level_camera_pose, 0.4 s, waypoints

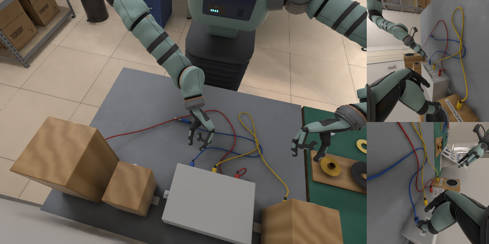R 57 561 251, -34 71 -62, 87 0 -49, 13, tips 13 21 104, 13 57 105, 5 36 62. L 334 480 189, -18 71 -68, 97 0 -25, 26, tips 13 -13 105, 13 -66 105, 6 -37 62. Base. Camera 635, 2 86 51, 100 -3 0
R514640313466571438587500451013t500500500i500500500m500500500 L583620297482571432597500475026t500500500i500500500m500500500 B500500500

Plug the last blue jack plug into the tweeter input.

R515638324443571458560500420013 L584620297482571432597500475026m500500499
